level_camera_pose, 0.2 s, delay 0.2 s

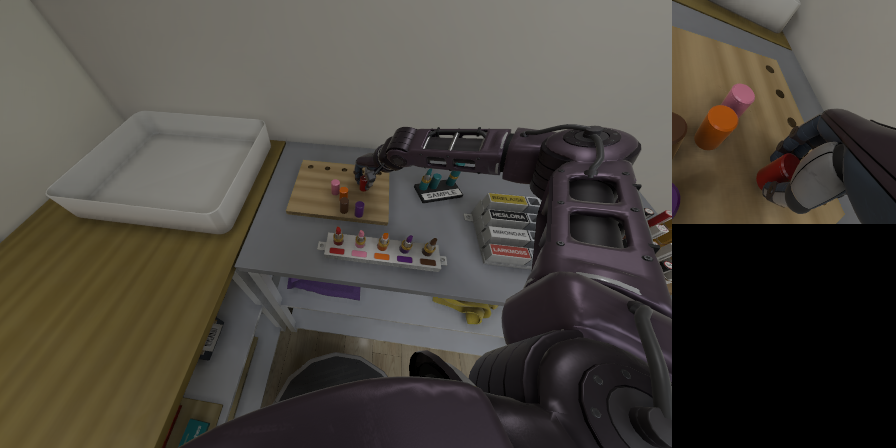R 79 484 487, 0 100 0, -53 0 85, 16, tips 13 25 104, 20 53 106, 5 54 106, -8 34 52, -17 33 47. Head -14 54. Camera 528, 0 81 58, 100 0 0
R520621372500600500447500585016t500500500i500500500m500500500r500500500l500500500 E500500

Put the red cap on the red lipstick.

R515610360500600500437500578002t502517494i498490497m500490496r500500497l500500497
